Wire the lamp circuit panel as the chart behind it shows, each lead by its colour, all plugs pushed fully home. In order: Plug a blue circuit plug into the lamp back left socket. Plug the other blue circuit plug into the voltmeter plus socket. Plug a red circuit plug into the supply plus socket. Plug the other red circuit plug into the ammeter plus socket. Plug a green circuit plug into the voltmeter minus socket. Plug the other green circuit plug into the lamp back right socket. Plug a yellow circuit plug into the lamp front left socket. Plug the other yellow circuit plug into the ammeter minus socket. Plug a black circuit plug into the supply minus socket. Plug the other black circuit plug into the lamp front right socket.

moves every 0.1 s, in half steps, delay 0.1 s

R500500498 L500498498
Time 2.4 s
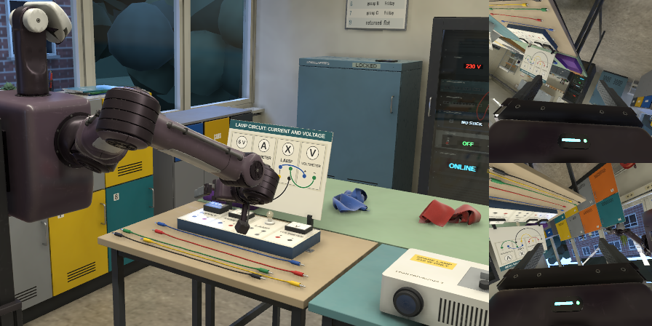C513 R485597593457538582410478463110e449534494 L325599747582549528451535580110e281518665

R500494498 L500494498
R500484498e500484500 L500484498e500484500
R498470498e502468500 L498468496e500468502
R498458496e500458500 L498456496e500458500
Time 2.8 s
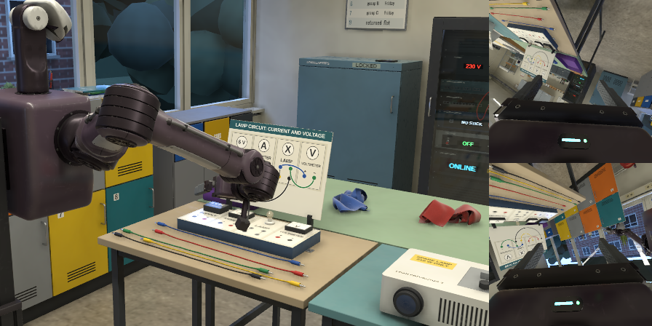C513 R485595593457538582410478463110e449533494 L325596747582549528451535580110e281517664

R500448496e496458498 L500448498e500456496
R500448498e496458498 L500448498e500456496
R498456498e500460500 L500456498e500458500
R500458498e502458500 L500458498e500460502
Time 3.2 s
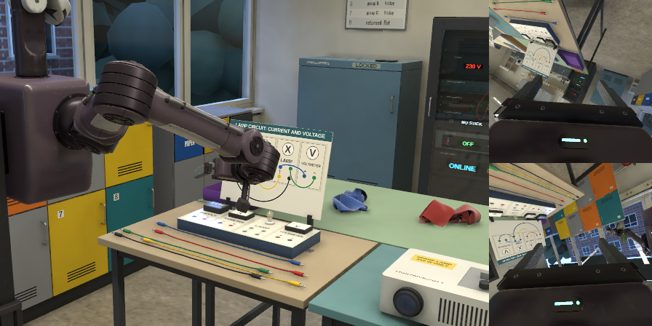C513 R485584593457538582410478463110e448523494 L325586747582549528451535580110e281507664

R500458498e500458500 L500456498e500458500
R500458498e500460500 L498458498e500458500
R498458498e500460500 L498458496e500460502
R498460496e502460500 L498460496e500460502
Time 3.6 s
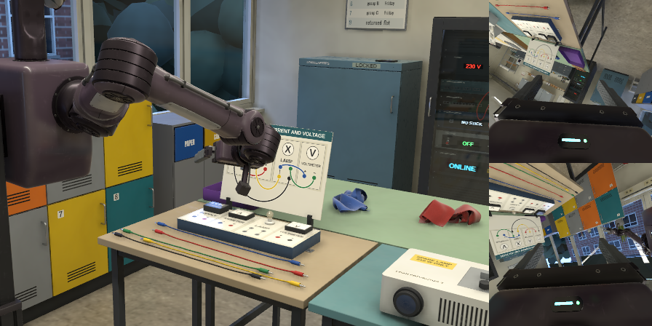C513 R485575593457538582410478463110e448514494 L325576747582549528451535580110e281498664

R500466496e504458502 L500464498e500462504
R500476498e508464503 L500474498e498470506
Re506482502 L500488498e498484504
R500498498
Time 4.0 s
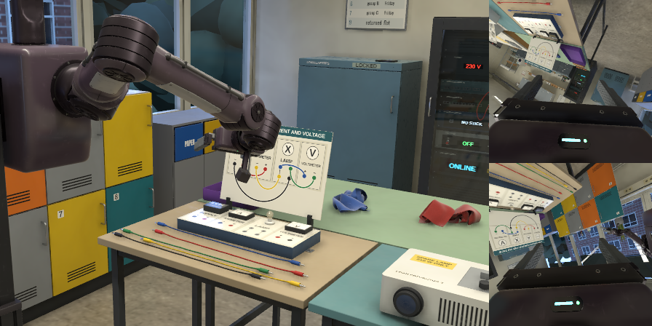C513 R485568593457538582410478463110e449505494 L325570747582549528451535580110e281490664

hold
hold
hold
B501499500
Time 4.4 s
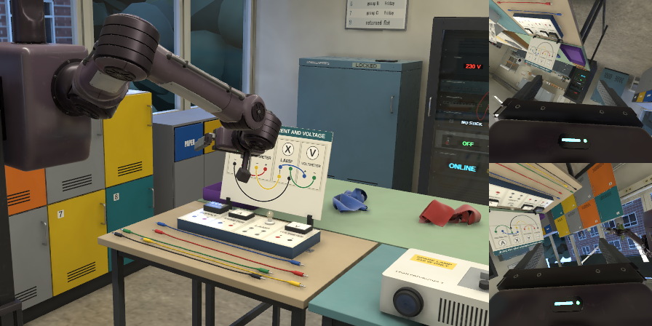C513 R485568593457538582410478463110e449505494 L325570747582549528451535580110e281489665

B505494503
B513484507
B522472512
B530463516
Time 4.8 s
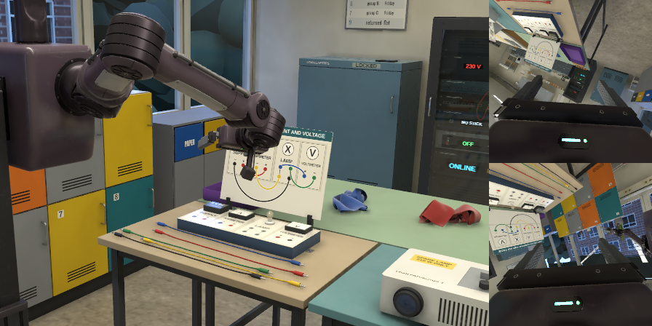C513 R488567594456538582410479462110e454505495 L326570747582549529450536579110e285489664

B535458518
B536456518
B535457518
B531463516
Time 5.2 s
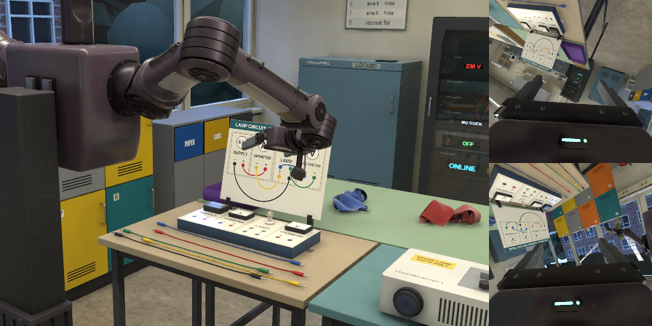C513 R516569601452538579413478457110e482505499 L345569744580550534446535576110e304489659

B523472513
B515482508
B506492504
R490494497
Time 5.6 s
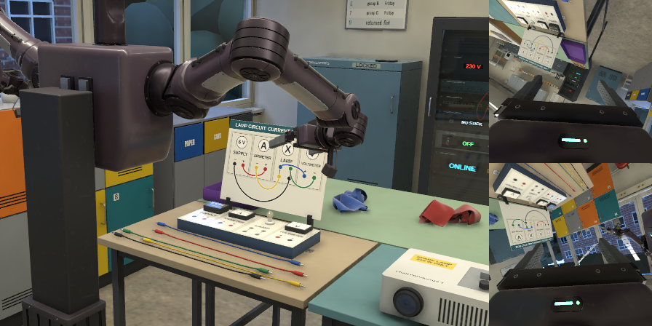C513 R529569606449538577414478454110e502504504 L354570743579550537443535574110e317489656

hold
hold
hold
hold
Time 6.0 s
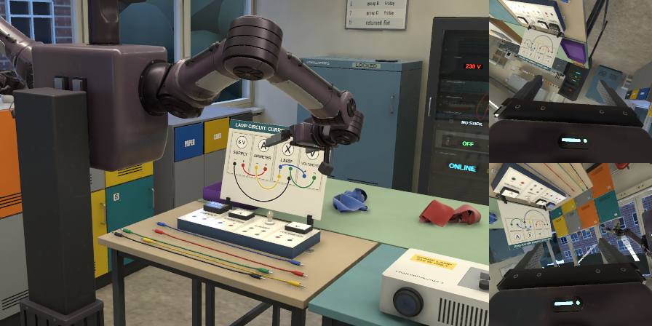C513 R526568605449538577414479454110e502504504 L351570742579549537443536574110e318489656

hold
hold
hold
hold
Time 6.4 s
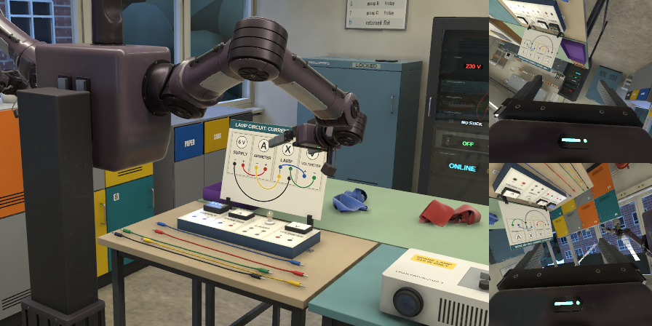C513 R528568606449538577414478454110e503505504 L353570743579549537443535574110e318489656

R499508508498502500500 L508516495500498498500
R504522520496506500500 L523534492502494498500
R508532529494510502500 L537554489502490498500
R509540537492514503500 L547568486500486498500
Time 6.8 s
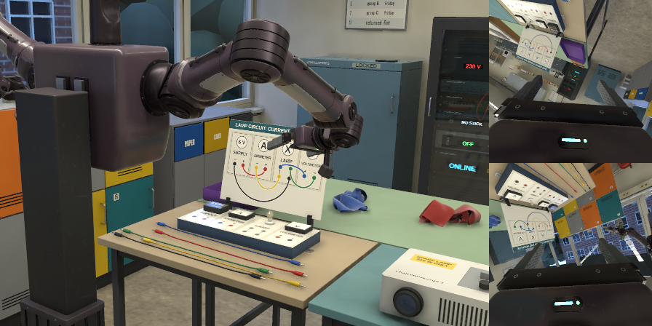C513 R528571609451539578413477457110e505506505 L356575742578548540441536573110e318490657

R509550545490516503500 L555580484500482498500
R508556552490518503500 L561590483502478498500
R508558554488522503500 L565594483500476498500
R508558556488524503492 L567592483498474500492
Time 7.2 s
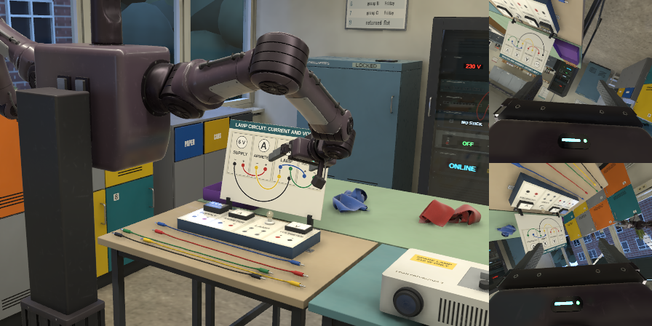C513 R530583620460544580409472470110e513511508 L369594739573547551432537563110e317496663

R507558560488524503500 L569590483498472504500
R509560560488526503482 L571588485496468506482
R509564560488528503500 L573584486494464506500
R509564560488532503484 L575584486493462509485
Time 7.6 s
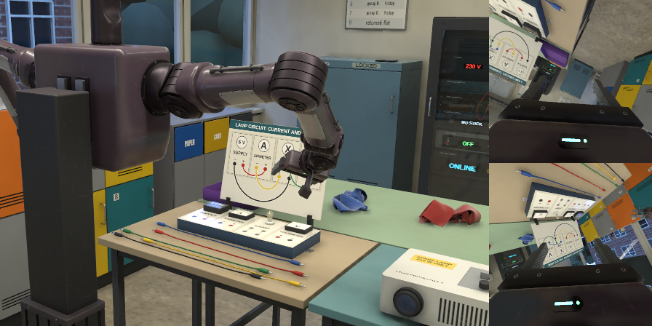C513 R532597634474550582406467491092e522519515 L385615736558550565418536545092e314512669

R509564562490538503500 L577578488489458513500
R509564562490542501481 L577570490487456515482
R506562558490544501500 L576562492485454515500
R506558552494548500481 L572552493483454517482
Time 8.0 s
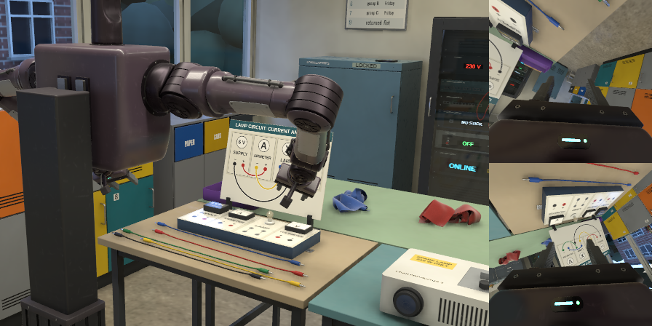C513 R534611648497557582408466520059e531530525 L403632734530560574406530514060e316541674

R505554546496550500500 L566536495483454517500
R505548538496552500486 L560526495485456515487
R504542530496552500500e513562567 L552518496485460511500
R502540524496552502492 L544512497485462509493
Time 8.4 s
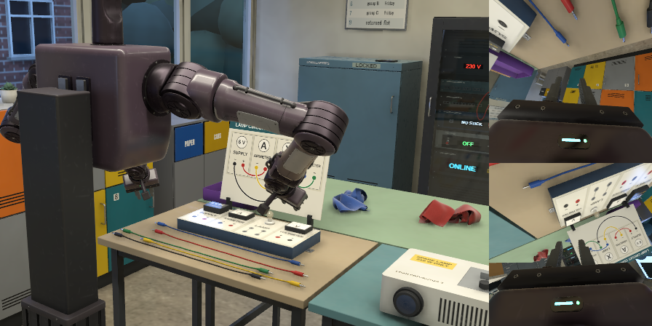C513 R535623659527560576423466554031e536544538 L418640734497571571404518478033e333569677

R502534520498554502500 L536508497487464509500
R499534514498554502497 L534506497489468509497
R501532510496552502500 L530506500490470507500
R501530508494552504500 L528504500492472505500
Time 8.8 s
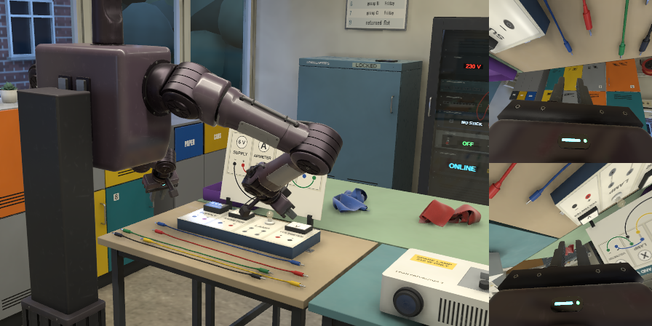C513 R536632663552562558452466581020e536558552 L426642734475576559412508452023e352586673

R498528504494552506500 L524504500494474504500
R496528500494550506500 L520506498496476502500
R496528498490550507500 L516508499496478502500
R496528496488550507500 L514508499496478502500
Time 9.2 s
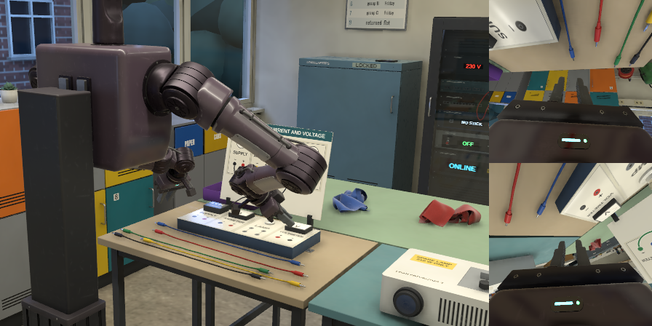C513 R536638664567567531488469594020e530572564 L432644734462578550424503436023e367589674

R496530494487550509500 L512510499498480502500
R496530494485548509500 L510514499500480502500
R495530492483546511500 L506518500500482502500
R493526490483544511500 L504520498500484502500
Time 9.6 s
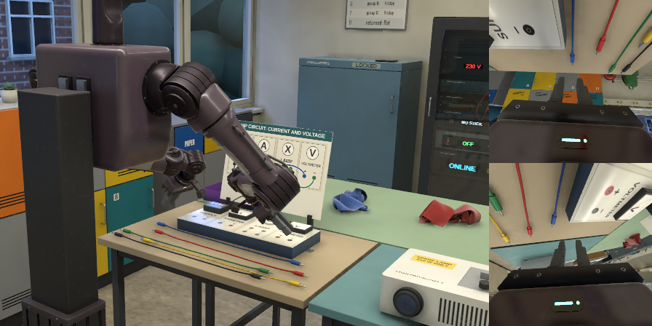C513 R535646663567574497526480594020e517586576 L435647734453578542435501424023e378590674

R493522490485536509500 L502516496500488502500
R495516492486528507500 L500514496500490502500
R498510494488520505500 L500510496502494502500
R498506496492512503500 L500506498502496500500
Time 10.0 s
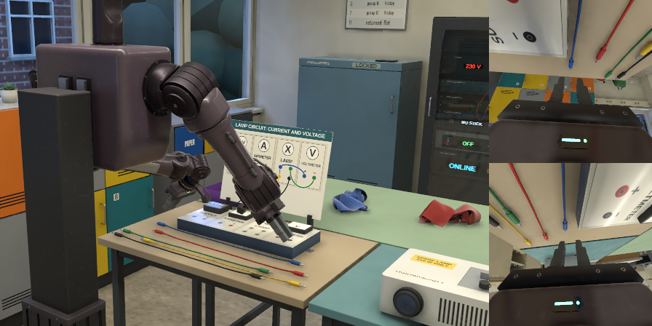C513 R534651661558577471551494586020e507590587 L435651734448577537442500418023e384589674

R498502496498506502500
hold
L498498496
hold
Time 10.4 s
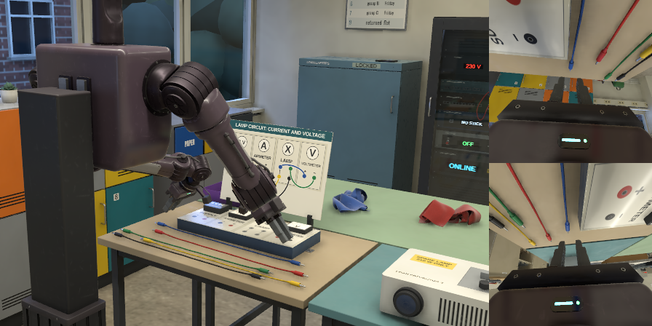C513 R534651661555577467555496584020e505590590 L435652734447577537443500418023e385589674

hold
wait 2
R498498496 L498496498
hold
hold
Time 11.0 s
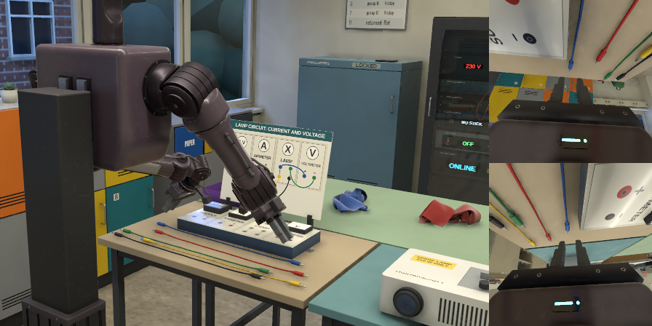C513 R534651661555577467555496584020e505590590 L435652734447577537443500418023e384589674

hold
R504508494 L492510503500502502500
R509520487498500500500 L486520507
R513530485 L483528509500502500500
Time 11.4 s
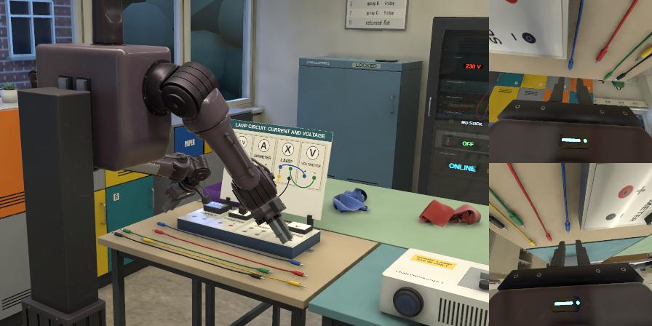C513 R534652661555577467555496584020e505591590 L434653734447576537443500418023e384589674

R515534485 L481534510
R515536485 L479538510
R513536487 L483536509
R509532491 L488530507
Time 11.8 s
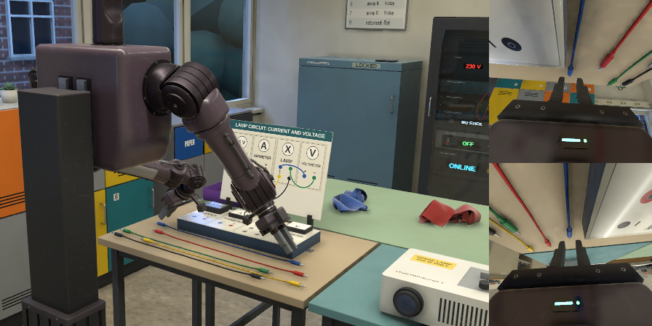C513 R538660658555576466555497584020e505591589 L430660737447576537442500419023e384590673

R508524493 L490524505
R504516494 L492518501
R502510496 L496510498
hold
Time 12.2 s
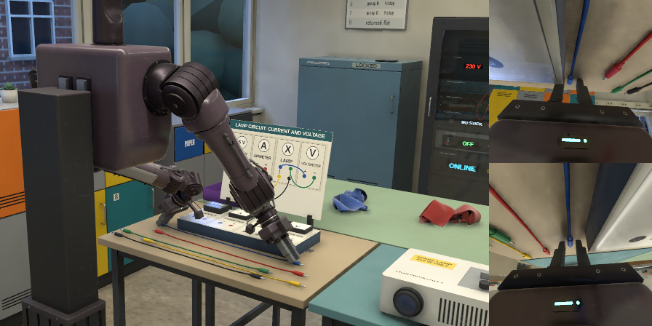C513 R540666656555576466555497584020e504591590 L428666738447576537442500419023e386590673

L500500498
R498498498500500500480 L500500498500500500477
hold
hold
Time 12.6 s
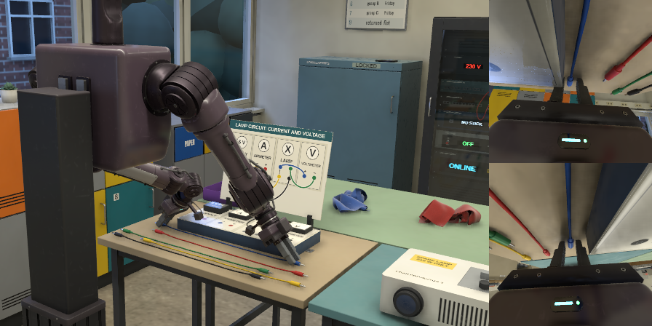C513 R540667656555576467555497584020e503591590 L428667738447576538442500419023e386589673

hold
hold
hold
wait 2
R496480498506500500500 L498482496502500496500
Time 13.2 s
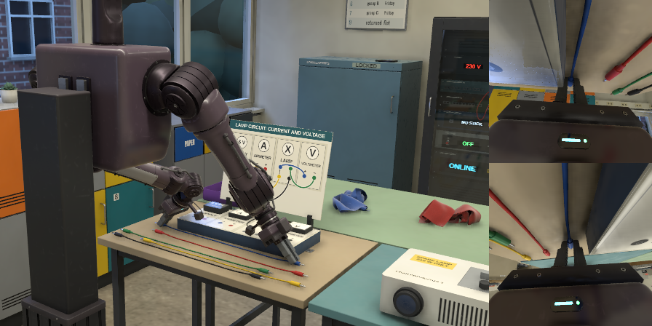C513 R540667656555576467555497584011e503592590 L429667738447576538442500419011e386589673

R492460499512500501500 L500462494503500488500
R490440499524500502500 L501440490506500477500
R486426499535498505500 L507424483512500469500
R486418503541500507500 L526414478517498461500
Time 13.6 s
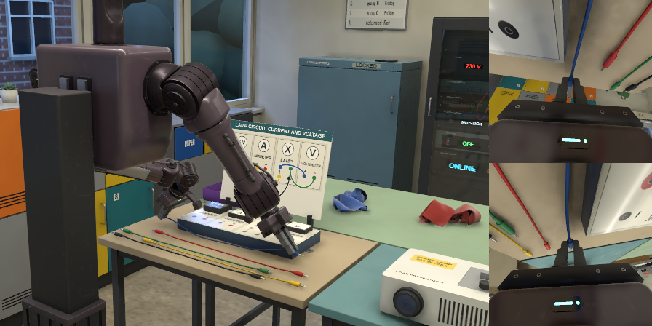C513 R538657657554581478555486583011e506592582 L429657737458581541442511419011e377591672

R487416509544502505500 L546414470519498456500
R489426517546504500500 L566426465523498456500
R492442525546506496500 L579442464527496456500
R492460527544506495500 L583458464527496454500
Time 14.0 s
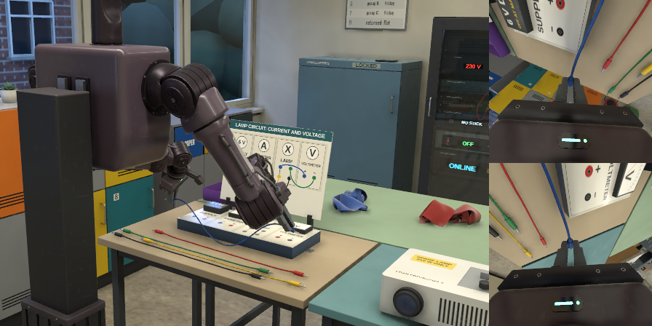C513 R535640659552585506556460572011e508594567 L441640730484583554452541423011e365592669

R490470529544506495500 L584468466525498454500
R488474529544506497500 L585476463518498452500
R488480529544506501500e499500482 L585478463514500451500e521494512
R488484531547508506500e477514482 L584482466508500449500e522506496
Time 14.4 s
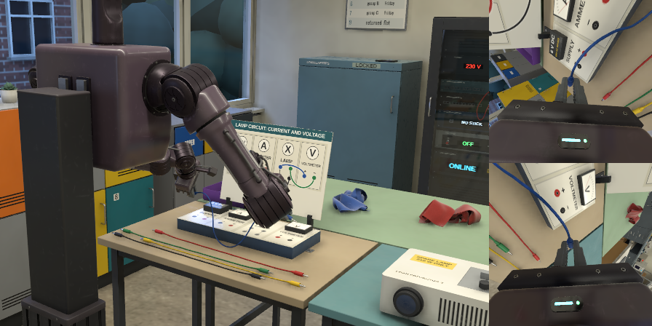C513 R533633666556577531558438552011e512590560 L460634723511573567474567431011e364587676

R486486533545508511500e465520483 L582486468502500448500e521516484
R487490535543506515500e453526484 L582492470496502450500e519528466
R487494535544506521500e441530484 L580494470490502451500
R488498533540508527500 L578498472482502451500
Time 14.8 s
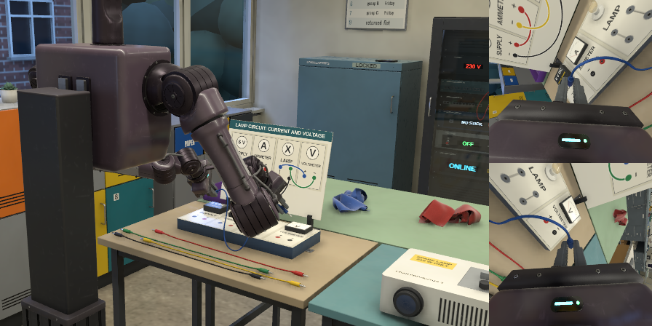C513 R531631674551568553567431525011e505595556 L479631716538564567502572430011e369590673

R490504531538508531500 L574504474476502454500
R490508531535510535500 L566510477471502460500
R490514529529510540500 L561514479465502465500
R492518525525510542500 L551520484460500469500
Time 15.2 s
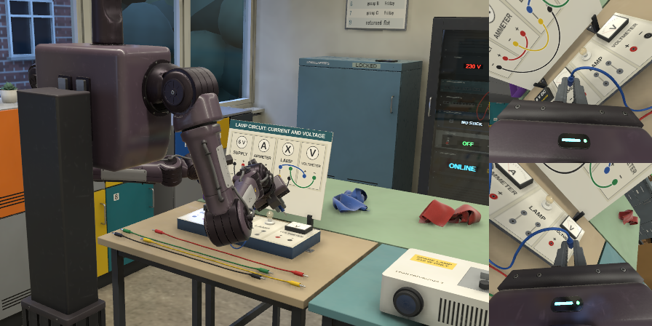C513 R529632681539563568584446502011e490601555 L496632711559559555523553418011e374597661

R493524519521510544500 L541526487458498473500
R495530514516512547500 L531532488456498479500
R497532510511512545500 L521534490457498483500
R496530506509510539500 L512532495463498489500
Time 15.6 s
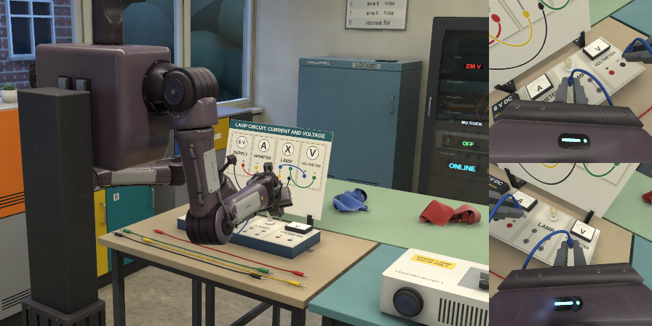C513 R528639686523563574597479487011e480604562 L505638708570562536532519407011e382601652

R498528504506508532500 L506530498469498494500
R498524502503504518500 L504526498482498497500
R498522500500502506500 L504522496494500498500
R500512498
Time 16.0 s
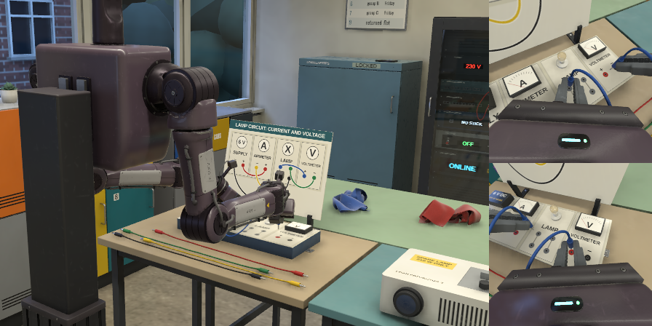C513 R528645687514563576598500482011e477604567 L507645708572564525534500406011e388600650

R498502498 L498500498500500500500
hold
hold
hold
R498508500 L498510500
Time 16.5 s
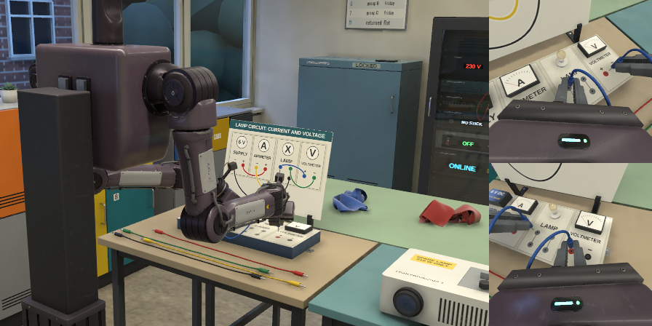C513 R528647687515564576598500481011e477604568 L507646708572564525533499406011e389600650

R496518500 L498520500
R496520500 L498520500
R498518498 L496518498
R500514498 L498516498
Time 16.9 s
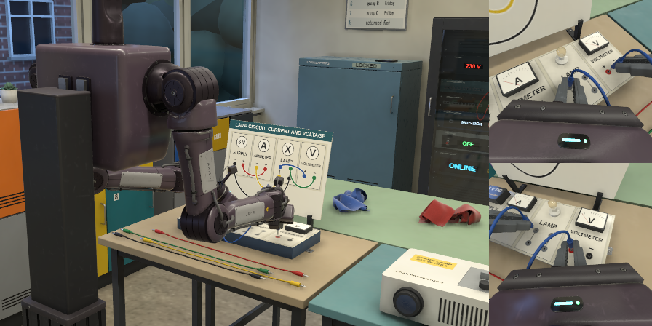C513 R528650687515564576598499482011e477604568 L507650708572564525533500406011e389600651

R498512498 L498514498
R498506498 L496510498
hold
hold
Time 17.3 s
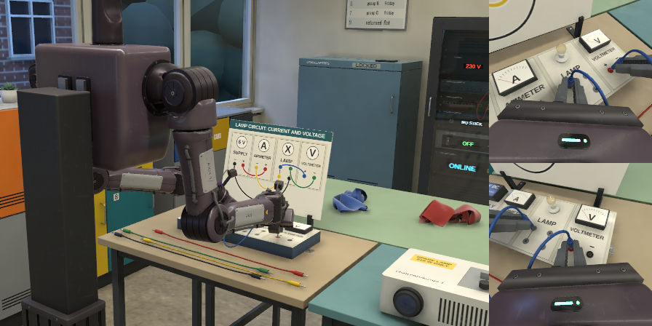C513 R528652687515563576598499482011e477604568 L507652708573564526533500406011e390600651

R498514498 L494518498
R498526496 L492530497
R497530492 L490532497
R497528490 L488534495
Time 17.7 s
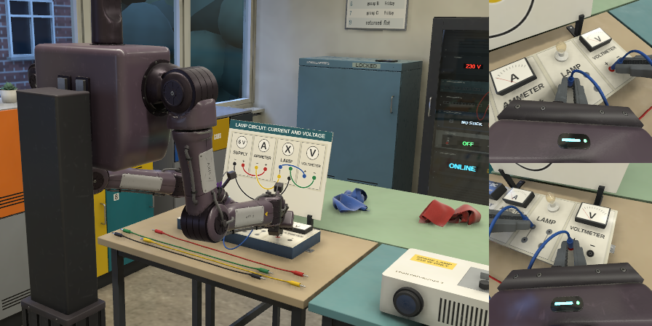C513 R528654687515563576598499482011e477604568 L507653708573563526533500406011e390600651

R497528492 L490536497
R498528496 L492536497
R498522500 L494532498
R498516502 L498526498
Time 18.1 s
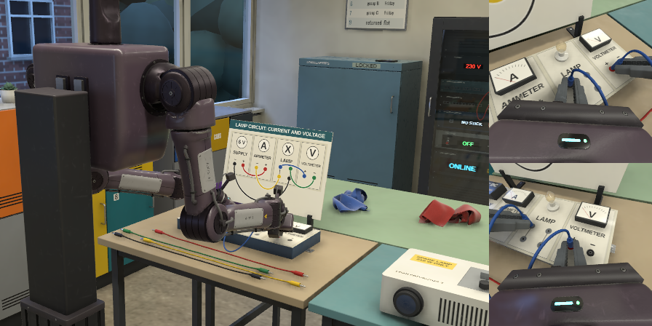C513 R528655687515561578598499481011e477604568 L507654708575561526533500406011e391600651

R498504500 L496510498
R498498500 L494506496
L494504496
hold
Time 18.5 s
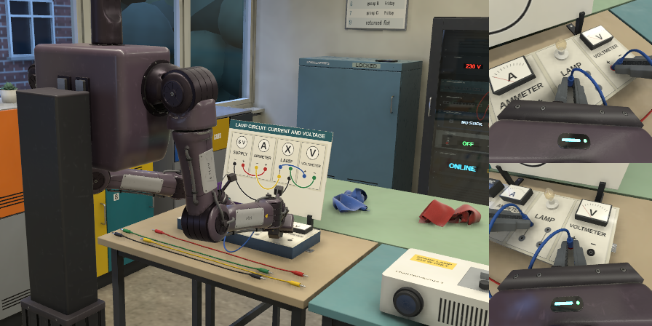C513 R528656687515563576598499482011e477604569 L507655708573563526533500406011e391600651

hold
L498498498500500500500
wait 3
R498498500500500500510 L498498498500500500510
R498498500500500500508 L498498498500500500508
hold
hold
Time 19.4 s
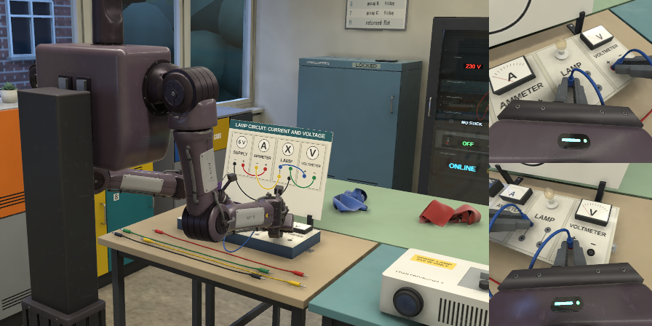C513 R528656687515564576598499482011e477604568 L507655708573563526534500406011e390600651

hold
hold
R498492494 L492492497
R495480482 L481480493500500502500
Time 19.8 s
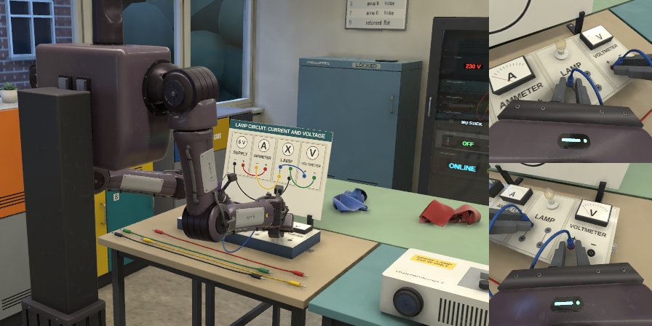C513 R528656687515564576598499482019e477604569 L507655708573563526533500406019e390600651

R492472475497498492500 L475474490506500506500
R492472477490496479500 L477472490519502513500
R494474480485492467500 L477476492530504520500
R496476478481490459500 L478474496538506525500
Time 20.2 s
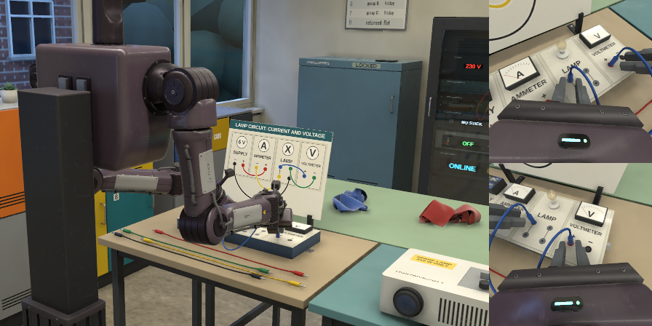C513 R527651683518565574598491483019e476604563 L503650706570565530533508406019e385601649

R498474476475490458500 L474474498538506529500
R498474476471488458500 L470474498537506533500
R500474476469488460500 L466476499535506537500
R502478474467488464500 L462476501531506540500
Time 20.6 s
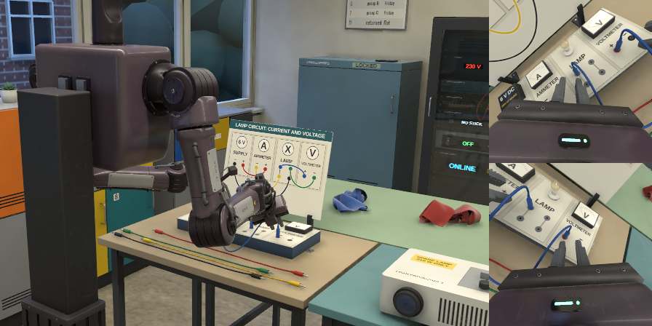C513 R527646678533570564591459497019e483603556 L498645706557569546523540411019e380600655

R504478474464486469500 L456478503525508544500
R508480471460486473500 L450482508520508547500
R512482469458488477500 L447484510516508549500
R514484467454488481500 L441486513510508549500
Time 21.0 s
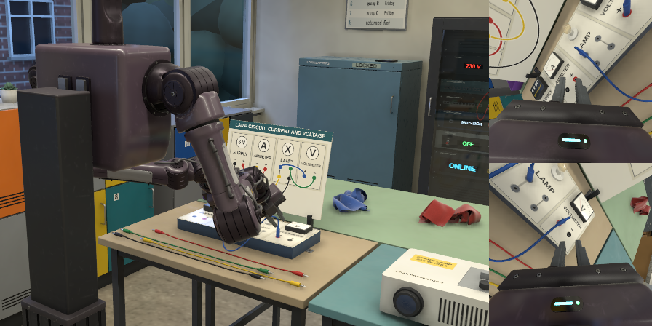C513 R528641672545575548578440520019e497598556 L488640706536574557500561421019e379595666

R513488465453490488503 L431490515502506550503
R515494461454492496500 L421496516492506551500
R515502455454494502504 L411504519484506549504
R514516447454496505500 L399518518480504548500
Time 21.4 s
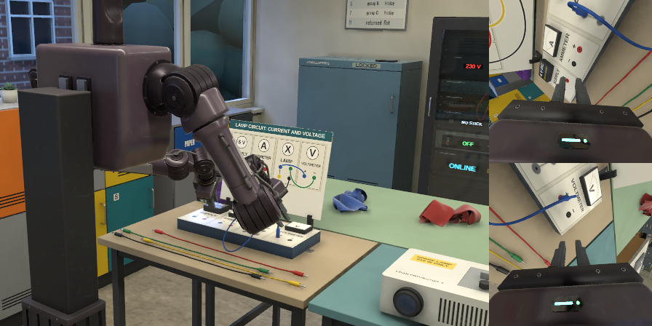C513 R532639664550583523569445547019e506594561 L474639710510582557472557423019e378592671

R514532441454498505500 L391532516478502548500
R509546439452496500500 L393546514482502548500
R506552443452492496500 L403552511488506547500
R504550452452490496500 L418548508490508547500
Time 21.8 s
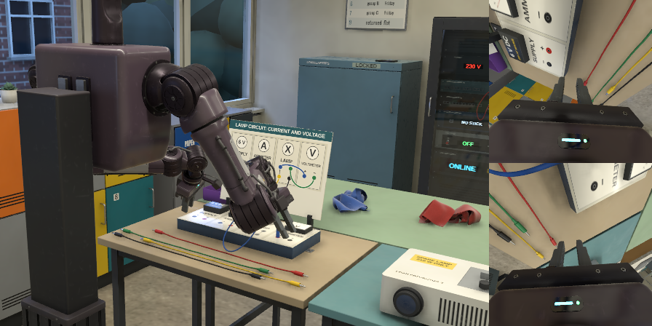C513 R535646652548588494568468565023e505595565 L451645713480587544453531417023e374595666

R501542460456490497500 L436540505491506545500
R498532470462492501500 L454532504491504537500
R498522478470494502500 L468522500490504527500
R497516484480496502500 L478514498493502519500
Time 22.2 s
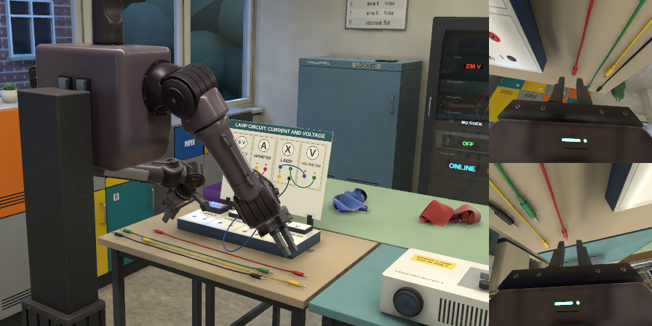C513 R536655643551580468563491577023e506594571 L436655715454580540443508419023e376594668

R499508490488498501500 L486508499497500510500
L494502498498500504500
R498500498
hold
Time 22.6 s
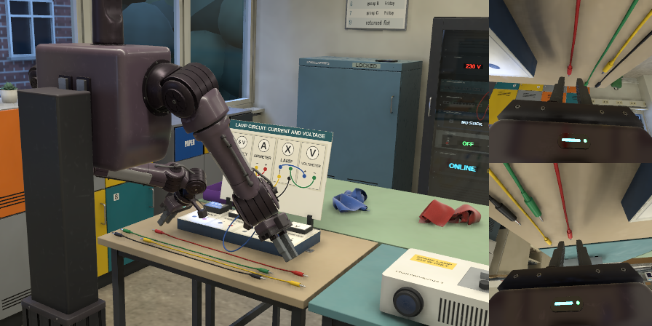C513 R536658641550577461561500579023e506594574 L433657715447576537441499419023e378594668

hold
R504506494500498500500 L494508504
R509516489500496502500 L489518511500500498500
R515524485 L485526513
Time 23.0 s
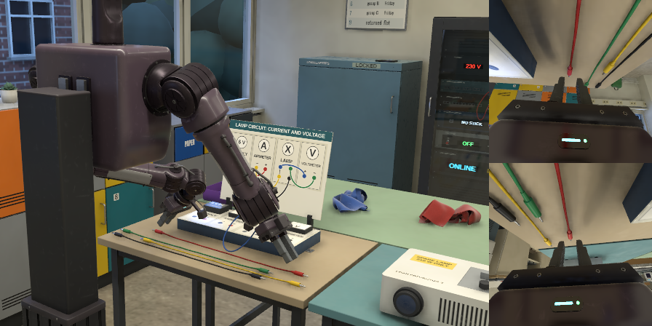C513 R536659641551577461561500579023e506594574 L433658716447576537441499419023e378594668

R515526485502498500500 L483528511502500498500
R513524489 L485526509
R509520491 L488522505
R506514496 L492516503
